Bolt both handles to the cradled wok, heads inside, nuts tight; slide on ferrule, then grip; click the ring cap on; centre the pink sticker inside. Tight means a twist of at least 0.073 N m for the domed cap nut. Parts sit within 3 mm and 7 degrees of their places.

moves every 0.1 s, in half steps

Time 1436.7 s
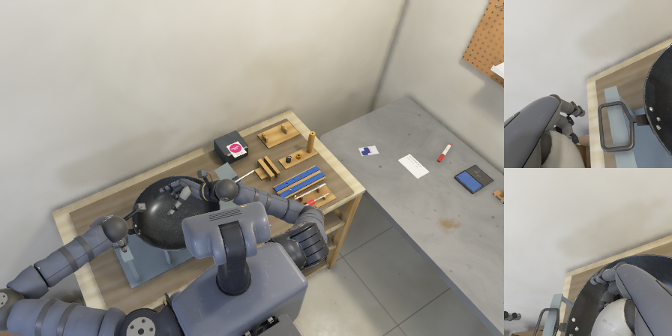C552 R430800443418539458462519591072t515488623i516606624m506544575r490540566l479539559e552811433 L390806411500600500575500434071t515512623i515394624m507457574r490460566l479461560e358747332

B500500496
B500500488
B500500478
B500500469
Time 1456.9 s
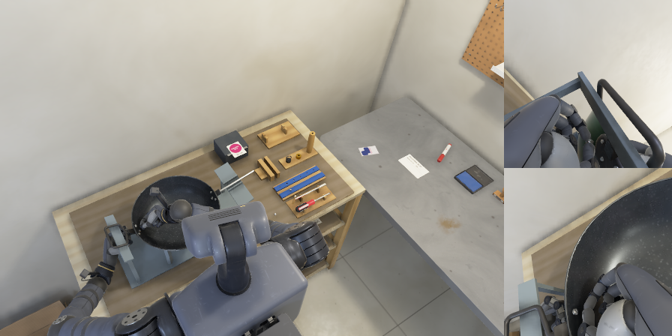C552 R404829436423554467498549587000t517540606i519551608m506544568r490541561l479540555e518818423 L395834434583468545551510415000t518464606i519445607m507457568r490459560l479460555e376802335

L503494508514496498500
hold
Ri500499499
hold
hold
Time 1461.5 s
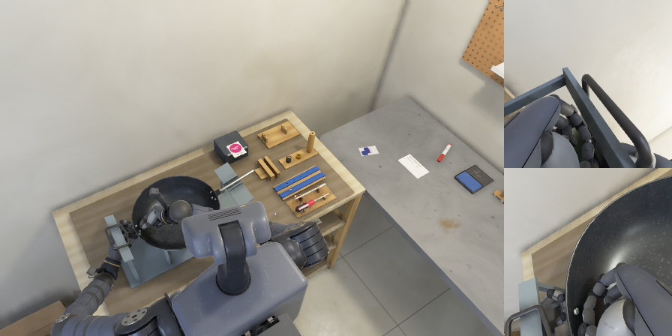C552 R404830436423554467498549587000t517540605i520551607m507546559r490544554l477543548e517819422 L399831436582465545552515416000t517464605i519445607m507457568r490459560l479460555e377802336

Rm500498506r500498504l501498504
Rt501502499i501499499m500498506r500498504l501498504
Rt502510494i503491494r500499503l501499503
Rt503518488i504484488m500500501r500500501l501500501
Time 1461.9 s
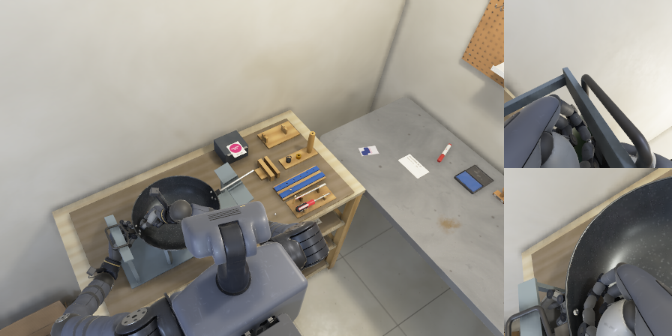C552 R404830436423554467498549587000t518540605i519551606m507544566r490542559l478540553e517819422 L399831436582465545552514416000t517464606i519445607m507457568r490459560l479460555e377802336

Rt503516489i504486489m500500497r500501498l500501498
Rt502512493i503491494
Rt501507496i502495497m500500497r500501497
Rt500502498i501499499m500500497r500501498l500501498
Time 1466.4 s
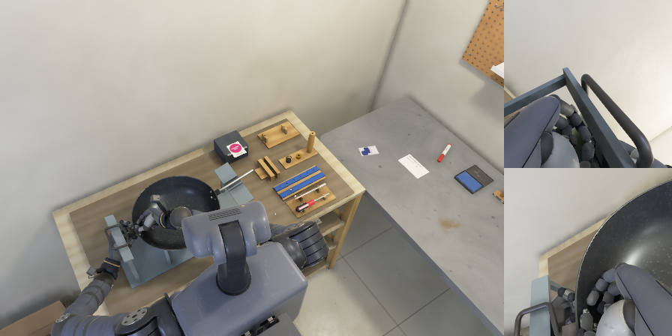C552 R399831435418548468488540591003t518533606i518560608m507543574r490540566l479539560e519820420 L399831436582465545552514416000t517464606i519445607m507457568r490459560l479460555e377802336

hold
hold
R500500500
Rt500500501 L502498501
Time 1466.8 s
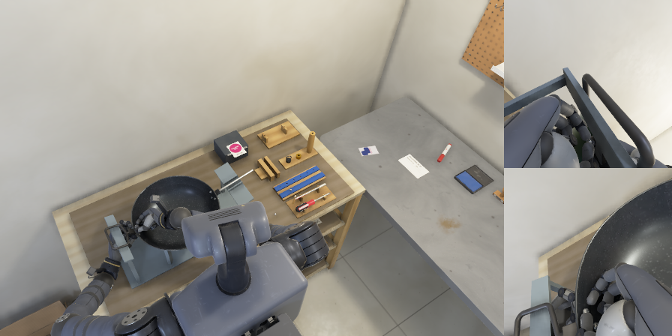C552 R399831435418548469489540591003t518533606i518561607m507543574r490540566l479539560e519820420 L399831436582465545552514416000t517464606i519445607m507457568r490459560l479460555e377802336

hold
hold
Ri500499501
Ri500499500 Lt501499501i500503499
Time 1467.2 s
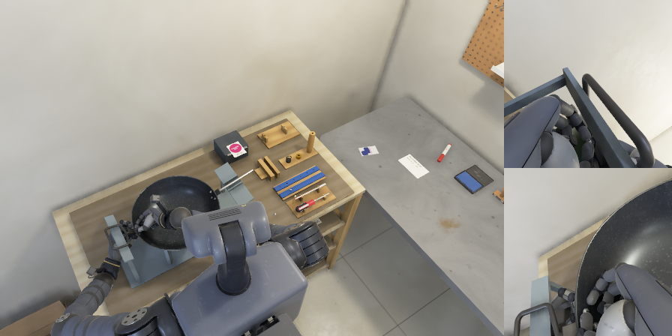C552 R399831435418548469489540591003t518534606i518561608m507543574r490540566l479539560e519820420 L399831436582465545552514416000t517464605i519445607m507457568r490459560l479460555e377802336

Lt501498500
Li501504498m500499499r500499499l500500499
Rt500499501 Lm500499498
Rt500504500i501495500 Lt501497500r499499498l500500498
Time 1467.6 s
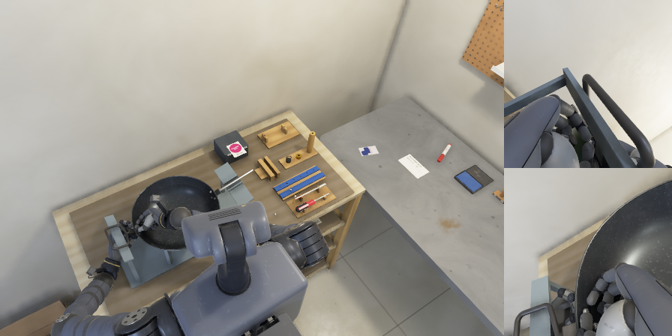C552 R399831435418548469489540591003t518534606i518560608m507543574r490540566l479539559e519820420 L399831436582465545552514416000t517464606i519446608m507456567r490458559l479460554e377802336

R501500498 Lm500500498
R502500496t500502500i501495500 Lr500499498l500499499
Rt500497500i500495500
Rt500498500i500499500
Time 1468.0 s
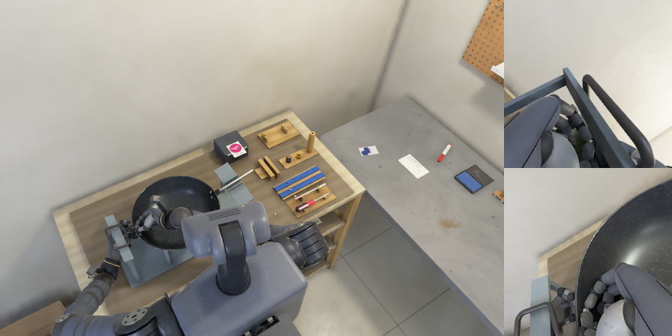C552 R399831435418548469489540591000t518535606i519554608m507543574r490540566l479539560e519820420 L399831436582465545552515416000t517464606i519446608m507456565r490457558l478459552e377802337

Rt500501499i500498499m500500499r500500499l500500499
R499500497487508494500t500503498i500498498m500500497r500500497l501500497
R499500497456526480500t500504498i500496498
R499500497430540471500m500500497r500500497l501500497e429482492
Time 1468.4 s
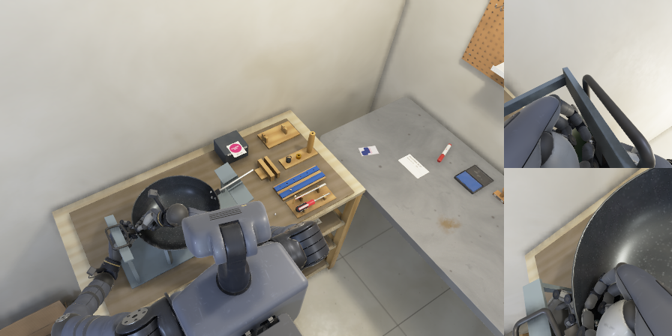C552 R400831435419549469505559581000t517536605i519554607m507543571r491540563l479539557e515820418 L399831436582465545552514416000t517464607i519446608m507456565r490457557l478459552e377802336

R498498495419546466500m500500497r500500497e427466511
R498498495415548464500t501503500m500500497l500501498e433450531
R498498495415548464500m500500497r499501498e444440543
R500498496415548464500e454434547
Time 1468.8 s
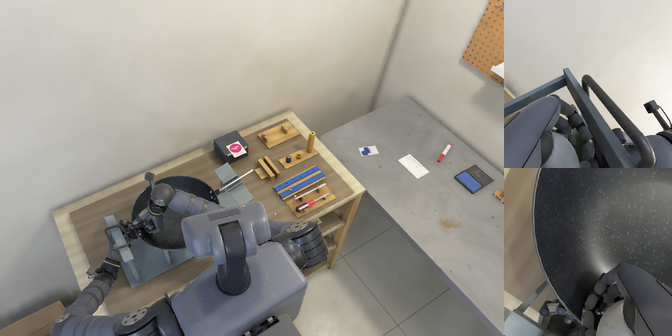C552 R400831434420550467544586524000t517536605i519554608m507543567r490541560l479540555e501811424 L399831436582465545552514416000t517464606i519446608m507456565r490457557l478459552e377802336

R499498497415548464500e464430550
R498496499428540470500e475440541 Lt502497498
R500498500462522483500
R500500500487506494500
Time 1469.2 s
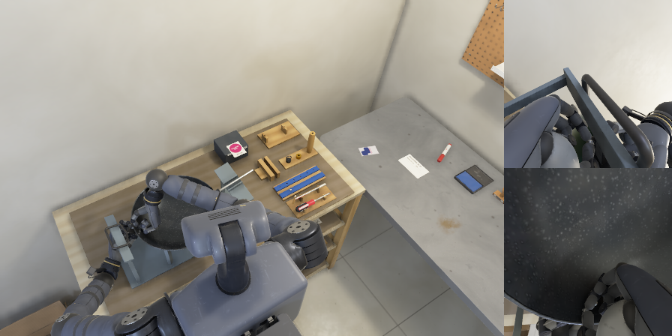C552 R399830434421550465559577477000t517536606i519554608m507543567r490541560l479540555e496800431 L399831436582465545552514416000t517464606i519446607m507456565r490457557l478459552e377802336

R501500498498500499500
hold
hold
hold
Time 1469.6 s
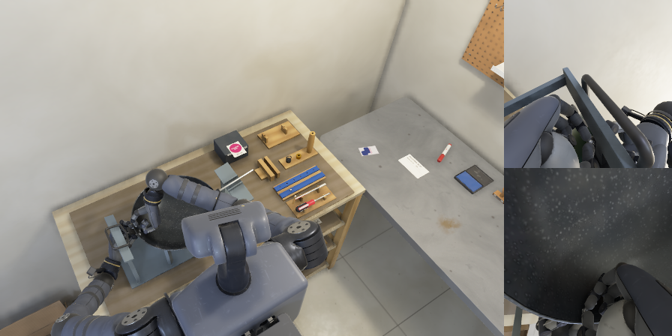C552 R400830434421550465559577477000t517536606i519554608m507543567r490541560l479540555e496800431 L399831436582465545552514416000t517464606i519446607m507456565r490457557l478459552e377802336

hold
R500500500505498502500m500501500r500501499l500500499
R499502502531482514500t500501499i500499499r500500499
R501502503559466524500t500499500i500501500m500499500r500499500l500500501e538510517
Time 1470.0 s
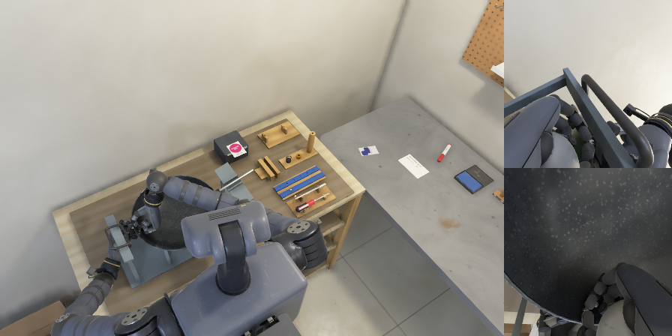C552 R399830434421550466555583495000t517536605i519554608m507544567r490541559l478540554e498800432 L399831436582465545552514416000t517464606i519446607m507456565r490457557l478459552e377802337

R504500502574458531500t500498500i500502500m500499500r500500501l500500501
R504500502579454534500t500497501i500503500
R502500501582452533500t500497500i499504500
R501500503584452533500t500499500i499505500m500500504r500500502l500500502e560508518
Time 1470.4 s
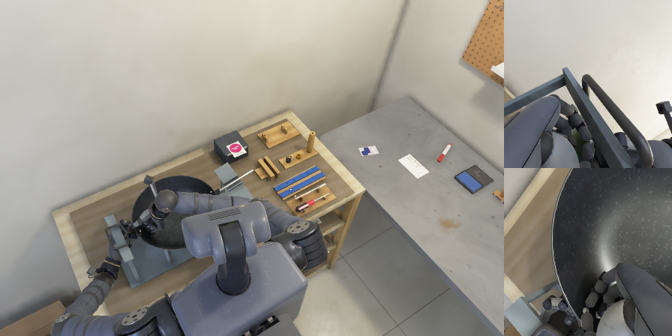C552 R400831435420551468524576560002t517533606i518558608m507543567r490541561l478540555e509803436 L399831436582465545552515416000t517464606i519446607m507456565r490457557l478459552e377802336

R501500503581452534500l501499502
R502500501575456534500t500501501m500500504r500499503l501499502
R500500500551470523500r500499503l501499502e537506506
R498502499526486512500m499500502r500500502
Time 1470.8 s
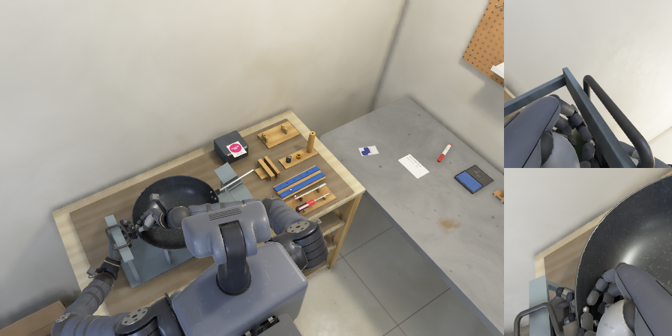C552 R400831435419549469490542590003t517534606i518561608m507543571r490540564l479539558e520805438 L399831436582465545552514416000t517464606i519446607m507456565r490457557l478459552e377802336

R496502498509496504500
Rt501499500r500500501l500500501
R498502499m500501501
hold
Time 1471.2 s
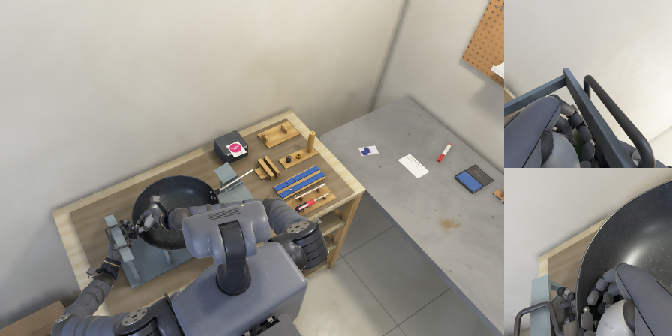C552 R400831435418549469489539591003t518534606i518561608m506543573r490540565l479539559e521805438 L399831436582465545552514416000t517464606i519446607m507456565r490457557l478459552e377802336

Rt500499501
hold
hold
Rt500499501
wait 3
Rt500498502
hold
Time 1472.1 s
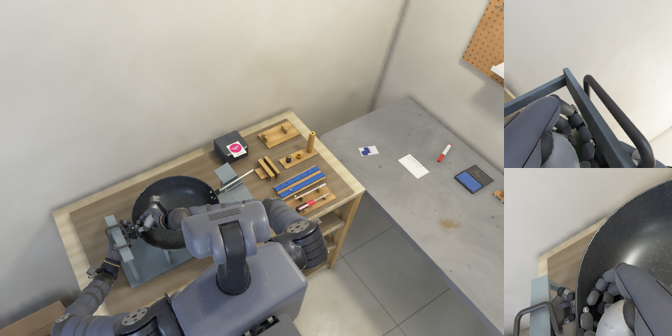C552 R400831435418549469489540591003t518534606i518561608m506543573r490540565l479539559e521805438 L399831436582465545552514416000t517464606i519446607m507456565r490457557l478459552e377802336

hold
hold
hold
Rt500504500i501495500m500500501r500500501l500500501
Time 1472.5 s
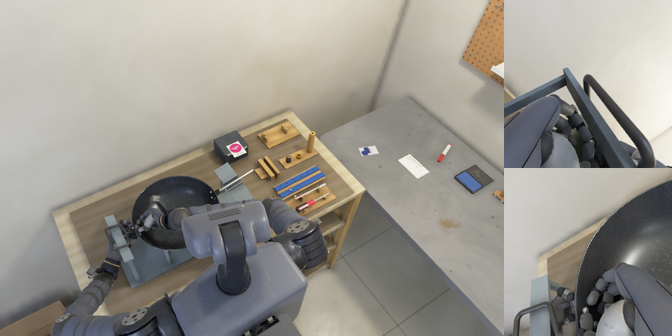C552 R400831435418549469489540591003t518533606i518561608m506543573r490540565l478539559e521805438 L399831436582465545552514416000t517464606i519446607m507456565r490457557l478459552e377802336

R498502499
Rt500504500i501495500
Rt500500501i500495500
Rt500497500i500498500
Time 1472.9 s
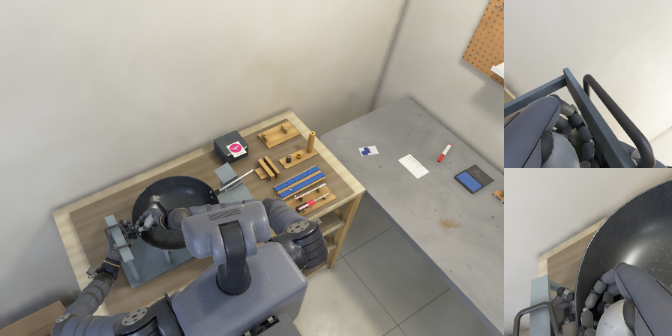C552 R400831435418549469489540591000t518536607i519555608m506543574r490540566l478539560e521805438 L399831436582465545552514416000t517464605i519446607m507456565r490457557l478459552e377802336

R500502500495502498500t500499499i500498499r500500499l501500499
R498500499465520486500t500502498i500498498m500500497r500500497l501501498
R499500497434538472500t500503498i500497498l501500497e452492494
R499498497419546466500t501504499m500500497r500500497l501500497
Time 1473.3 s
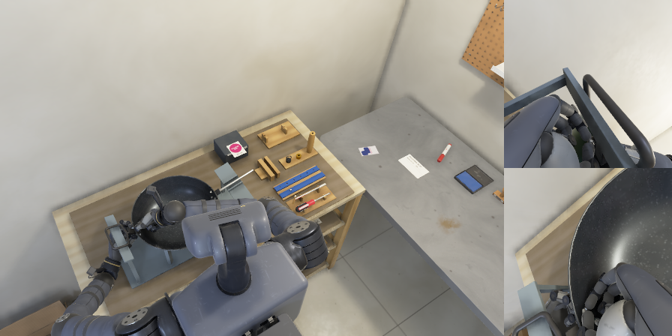C552 R400831435419549468512567573000t517536605i519554607m506543571r490540563l479539557e516805437 L399831436582465545552514416000t517464606i519446607m507456565r490457557l478459552e377802336

R499498497417548465500m500500497r500500497
R500498496415550464500t501503500m500500497r500500497l500500498e439484485 L502498501
R499496497415550464500m500500497r500501498l500501498
R498496499415548464500r500501498
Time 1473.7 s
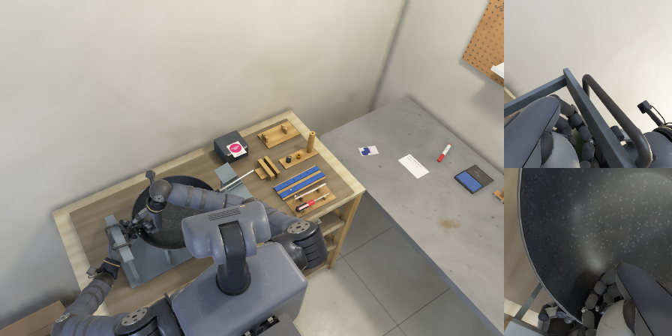C552 R399831434420550467549586511000t517536605i519554607m506544568r490541560l479540555e503802434 L399831436582465545552514416000t517464605i519445607m507456565r490457557l478459552e377802337

R499498497421544466500
R501498498450528480500
R501500498482510492500
hold
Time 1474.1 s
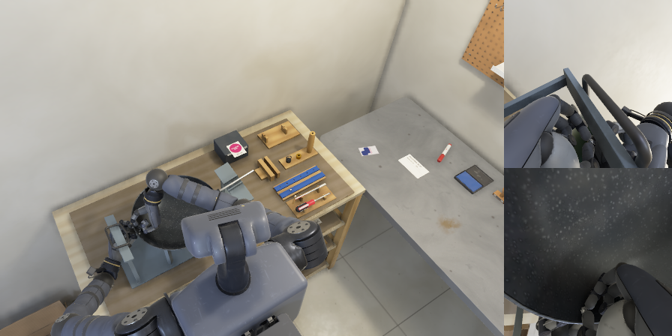C552 R399830434421550465559578477000t517536605i519554607m506544567r490541560l479540554e496800431 L399831436582465545552514416000t517464605i519446607m507456565r490457557l478459552e377802337

hold
hold
hold
hold
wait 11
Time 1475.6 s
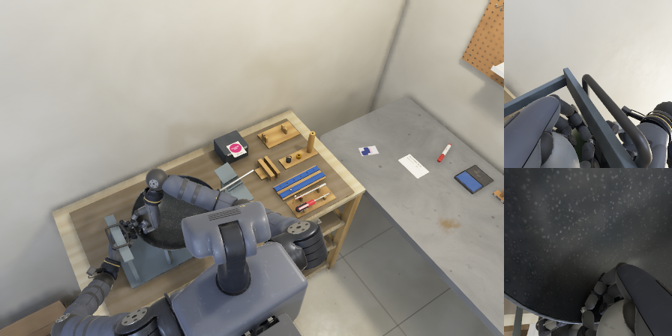C552 R400830434421550465559577477000t517536605i519554607m506544567r490541560l479540554e496800431 L399831436582465545552514416000t517464605i519446607m507456565r490457557l478459552e377802336

R501502503531484514500t501501500i500499500
R503502503561466525500t500501500i500499500
R503502503576456532500t500498500i500501500e552512521
R503502503581452534500t500497500i500503499
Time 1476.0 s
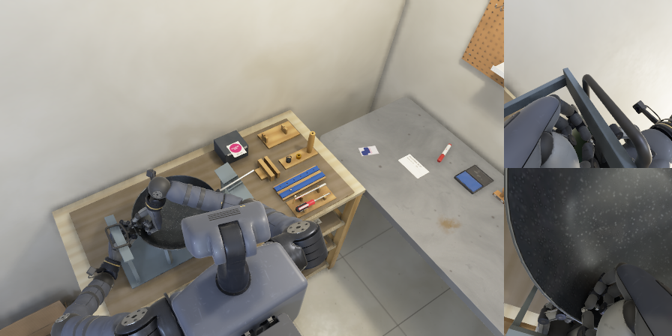C552 R400831435420550467546586519000t517536606i519554608m506544567r490541560l479540554e503802434 L399831436582465545552515416000t517464605i519446607m507456565r490457557l478459552e377802337

R503502503583452535500t500496500
R502500501581454534500t500498500i500503500e561510516
R502498501581454534500i499503500m500500501r500500501l500500501
R502500501577456533500m500500502r500500502
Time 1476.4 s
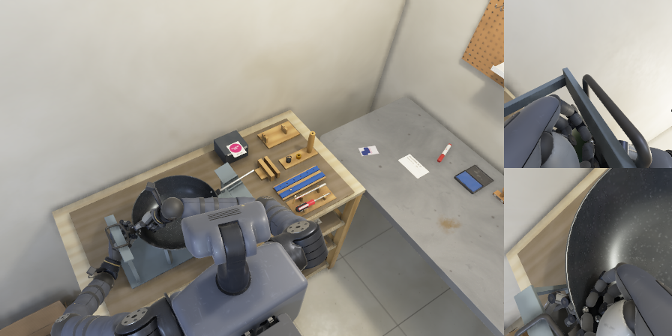C552 R400831435419549468507562578003t517533605i519558607m506543567r490541560l479540554e516804438 L399831436582465545552515416000t517464606i519446607m507456565r490457557l478459552e377802337

R500502500554470522500t500501501i499502501m500500503l500500502
R496500498526486512500r500500502
Rm500500502r500500502l500500502
hold
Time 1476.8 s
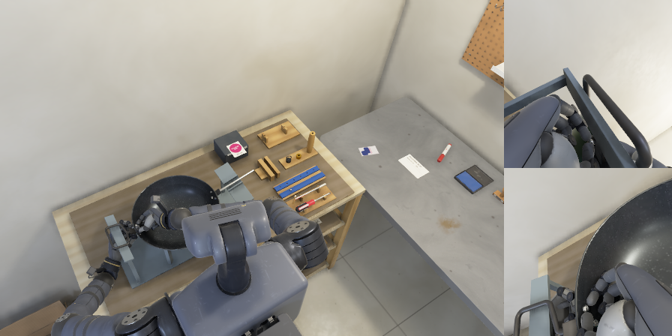C552 R400831435418549469489539591002t517534606i518560608m506543570r490541563l479540557e521806438 L399831436582465545552514416000t517464606i519446607m507456565r490457557l478459552e377802337

R498502499500500500500m500500501l500499501
hold
hold
hold
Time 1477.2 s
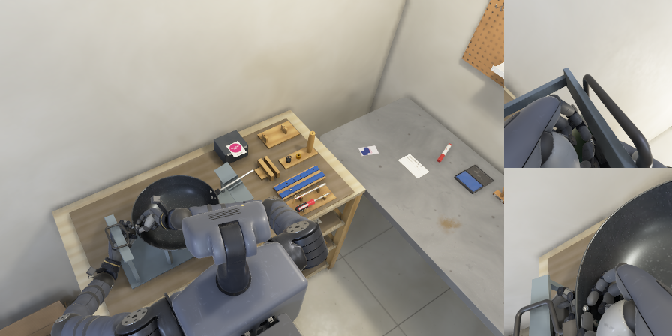C552 R400831435418549469488539591002t517534606i518560608m506543571r490541563l478539558e521806438 L399831436582465545552514416000t517464605i519446607m507456565r490457557l478459552e377802337

hold
Rt500499501
hold
R497500501t500504501i500495500m500500503r500499503l501500502
R498500504
hold
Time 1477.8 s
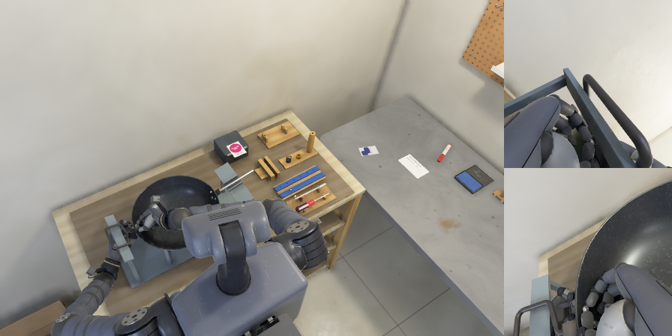C552 R400831435418549469488539591000t517537606i518557608m507543573r491540566l479539559e521806438 L399831436582465545552514416000t518464605i519446607m507456565r490457557l478459552e377802337

Rt500502500i500501500
R497500501t500498499i500498499
Rt501501498i501496498m500500498r500501498l500500498
R499500502481510494500m500500497r500500497e488492503
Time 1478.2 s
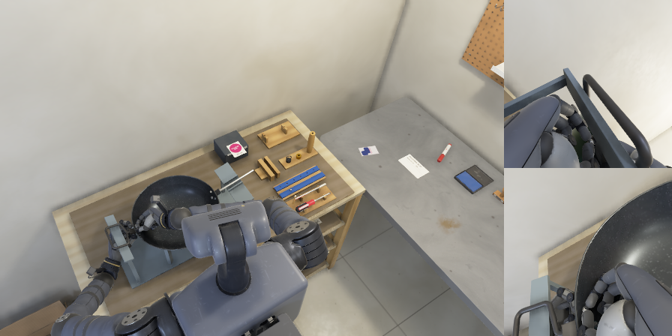C552 R399831436418549469489539591000t517536606i519556607m507543573r490540566l479539559e521806438 L399831436582465545552514416000t518464605i519446607m507456565r490457557l478459552e377802337

R498500499450528480500t501503499m500500497l500500497
R499500497426544469500m500500497r500500497e446488493
R500498496417548465500m500500497r500500497l500500498
R497498497415548464500m500500497l500501498
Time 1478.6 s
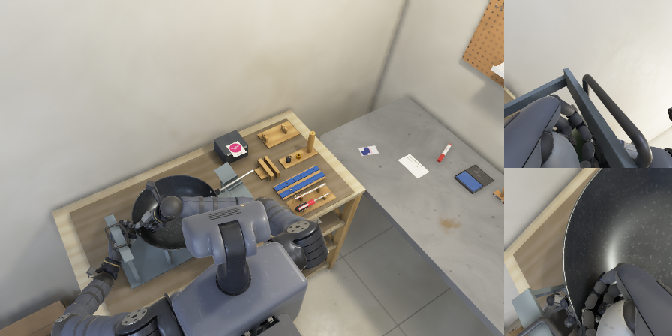C552 R400831435419549468521575563000t517537606i519555607m507543569r491540562l479539556e512804437 L399831436582465545552514416000t517464606i519446607m507456565r490457557l478459552e377802337

R499498497413550463500m500501498r499501498
R499498497413550463500l500501499e439482485
R499498497413548463500
R499498497430538471500
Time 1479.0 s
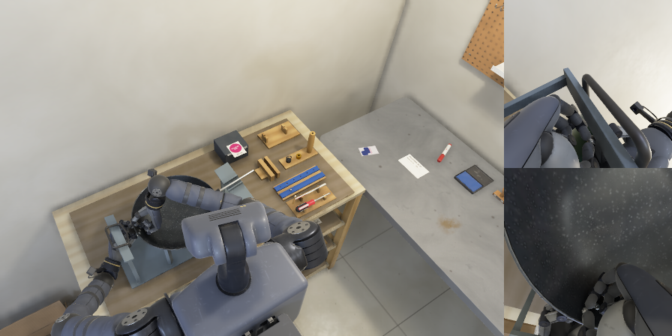C552 R400830435420550466554584496000t516536606i519554607m507544567r490541560l478540554e499801433 L399831436582465545552514416000t517464605i519445607m507456565r490457557l478459552e377802337

R499500497463520485500
hold
R501500498496502498500
hold
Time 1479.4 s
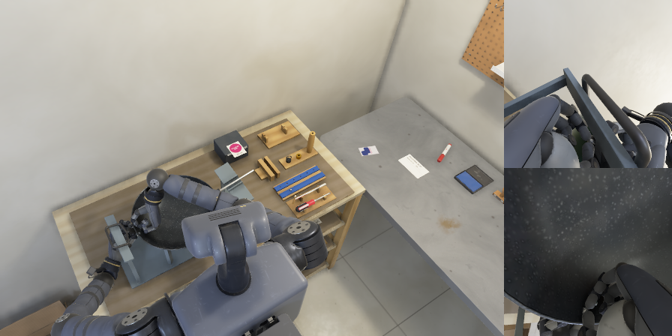C552 R399830435420549465558578478000t516536606i519554606m507544567r490541560l478540554e497800432 L399831436582465545552514416000t517464605i519445607m507456565r490457557l478459552e377802336

hold
hold
R500502500530482511500t501502499i500499500
R502502501561464525500t500501500i500499500
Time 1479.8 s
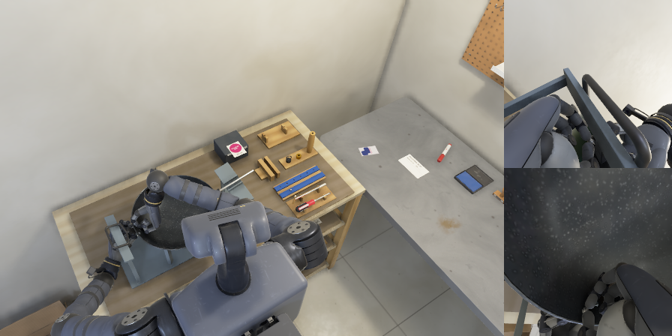C552 R399830435420550466555584495000t517536606i519554607m507544567r490541560l478540554e498800432 L399831436582465545552514416000t517464605i519445607m507456565r490457557l478459552e377802336

R504502502576456532500t500498500i500501500e551512519
R504502502581454534500t500497500i500503500
R502502501583452535500t500497500
R502500501581452534500e558510517
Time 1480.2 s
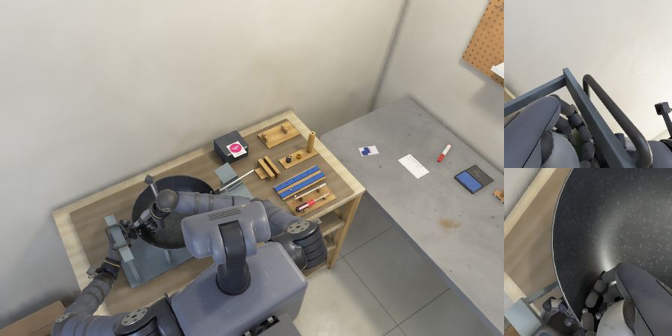C552 R400831435420550467523577560002t516533606i519557607m507544567r490541560l478540554e510803436 L399831436582465545552515416000t518464605i519445607m507456565r490457557l478459552e377802337

R501498503581454534500i499502500m500500501r500500501l500500501
R501500503577456533500i499502500m500500502r500500502
R500500500552470521500t501500500m500499504r500499503l500500502 L502498501
R498500499524486511500i500502500m500500502r500500502
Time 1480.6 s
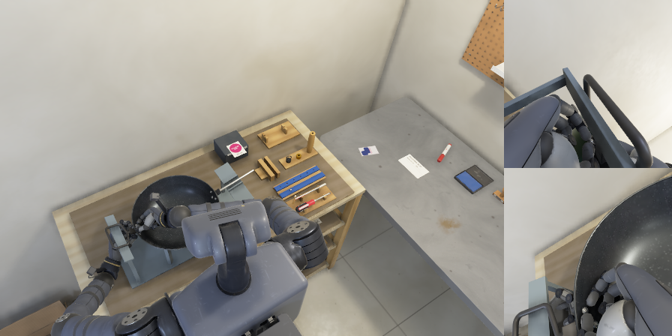C552 R400831436419549468490542590003t517533606i518559607m507543570r490540562l478540556e520805438 L399831436582465545552514416000t518464606i519446607m507456565r490457557l478459552e377802336

R496502498508496506500m500500502r500500502l500500502e504498502
R498502499i500501501m500500502r500500502
Rt500500501
Rl501499501
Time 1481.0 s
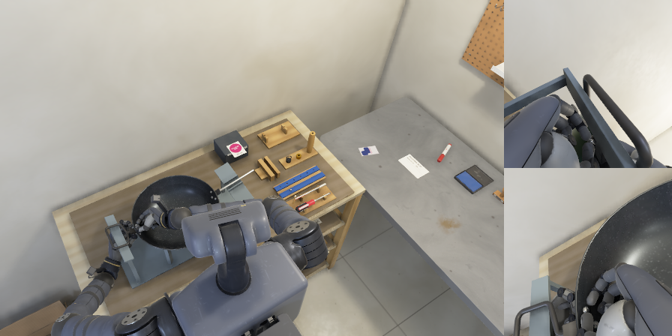C552 R399831436418548469488539591003t517534606i518560607m507543572r490540564l478540558e521805438 L399831436582465545552514416000t518464605i519446607m507456565r490457557l478459552e377802337

Rt500503501i500497501m500500502r500500502l501499502
Rt500504501i500496501
R499502502i500495500
Rt500503500i500495500
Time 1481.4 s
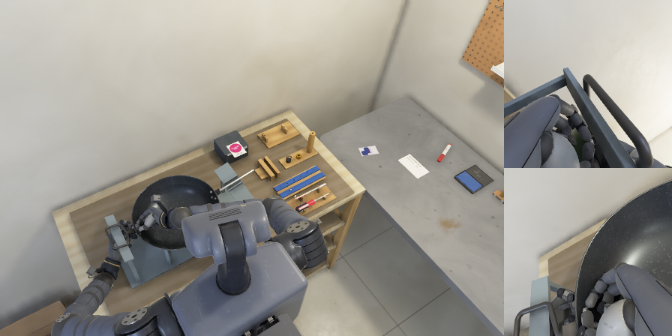C552 R400831436418548469488539591000t517537607i519556608m507543574r490540566l479539559e521805438 L399831436582465545552514416000t518464605i519446607m507456565r490457557l478459552e377802337

Rt500497500i500495500
Rt500498499i500499499
R498502499493504497500t501502498i501498498m500500499r500500499l500500499
R499500497465522484500t501504498m500500497r500500497l500500497
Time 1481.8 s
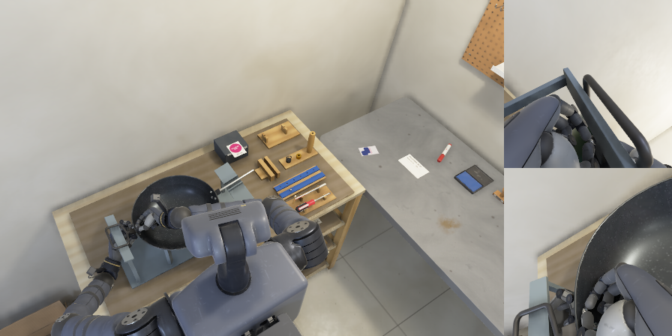C552 R400831436418549469492544589000t517536606i519554607m507543573r490540566l478539559e521805438 L399831436582465545552514416000t518464605i519446607m507456565r490457557l478459552e377802337

R499500497434540472500i501498499
R499498497419548466500i500498499m500500497r500500497e439488490
R499498497415548464500m500500497r500500497l501501498
R499498497415548464500m500500497l501501498
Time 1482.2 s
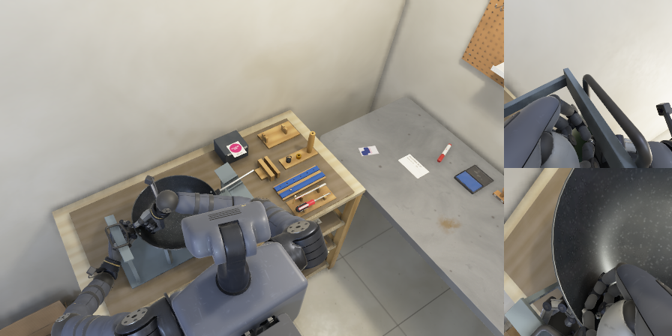C552 R400831435419550468532583546000t516536605i519554607m507543569r490540562l479540556e510803436 L399831436582465545552514416000t517464606i519445607m507456565r490457557l478459552e377802337

R499498497413548463500m500500497r500501498l501501498e437482485
R498496499413548463500m500501498r500501498
R498496499421546466500l500500499
R498498499450528480500t503503499r500501499
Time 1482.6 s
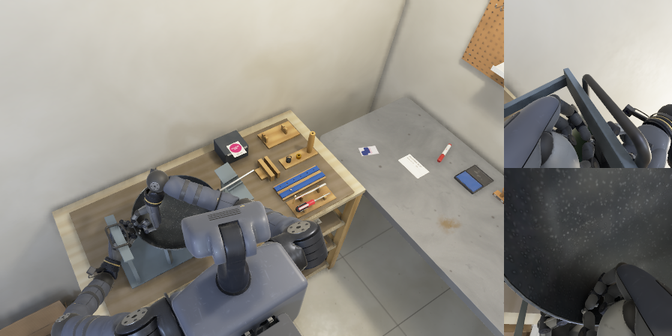C552 R399830435421550465558579482000t516536606i519554606m507544567r490541560l479541554e498800432 L399831436582465545552514416000t517463605i519445607m507456565r490457557l478459552e377802337

R498500499480510491500
Ri500498500
hold
R500500500505498502500i500499500
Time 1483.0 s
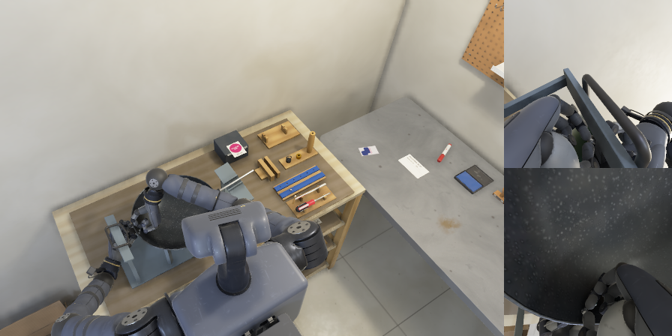C552 R399830435421550465559578478000t516536606i519554606m507544566r490542559l478540554e496799432 L399831436582465545552514416000t517463605i519445607m507456565r490457557l478459552e377802337

R501502503529484513500t501501500
R503502503557468524500t500499500i500501500 L504498500
R503502503576458532500t500498500i500502500e550512520
R504502502581452534500t500497500i500503500
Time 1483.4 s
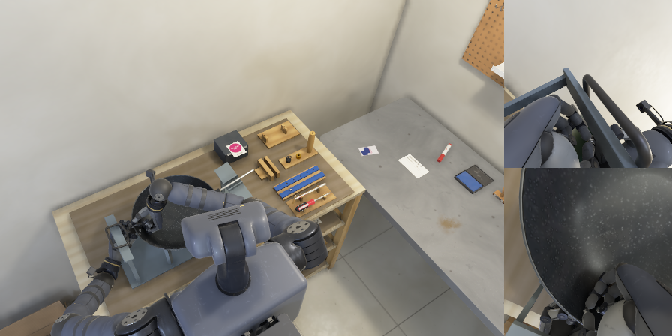C552 R400831435420550467542586529000t516534606i519555607m507544567r490542559l478540554e503802434 L399831436582465545552515416000t517464606i519445607m507456565r490457557l478459552e377802337

R504500502582452533500
R501500503581454534500t500498500
R501498503581452534500t501500500i499503500m500500502r500500501l500500501e561510515
R502500501577456533500t501501500m500499503r500500502l500500502
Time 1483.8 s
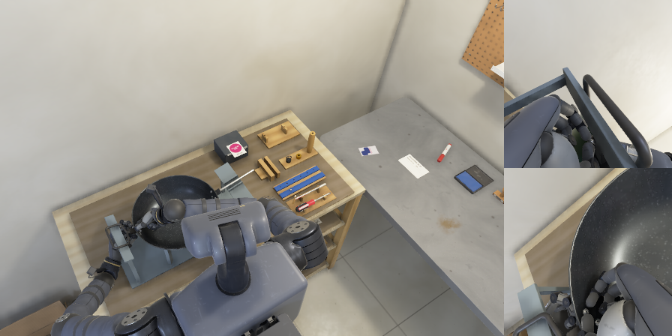C552 R400831436419550468502556583003t516533606i519558607m507544568r490541560l478540554e516804438 L399831436582465545552514416000t518464606i519446607m507456565r490457557l478459552e377802337

R500500500551470523500m500499504
R496502498524486511500i500502501m500500502r500500502l500500502
R496502498509496504500t501500501m500500502r500500502
Rm499500502l500500502
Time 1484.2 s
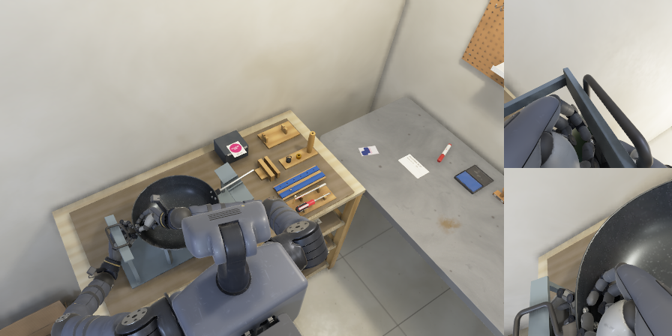C552 R399831436418549469489539591002t517534606i519560607m507544571r490541563l478540557e521806438 L399831436582465545552514416000t517464606i519446607m507456565r490457557l478459552e377802337

Rm499500503r500500502
Ri499501501
Rt500503501i500497501m500500502r500499503l501499502
Rt500504501i500496501
R500500500498500499500i500495500e498494505
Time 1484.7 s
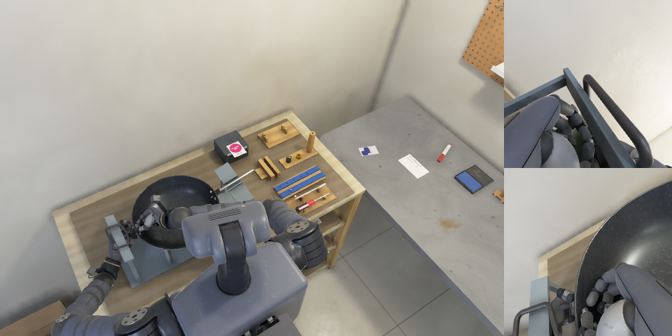C552 R400831436418549469489539591000t517536607i518558608m506543574r490541566l479539559e521806438 L399831436582465545552514416000t517464605i519446607m507456565r490457557l478459552e377802337

R498500499t500498500i500495500e498492505
Ri501495500
Rt500499499i500499499
R498500499492504499500t500503498i500498498m500500499r500500498l500500499
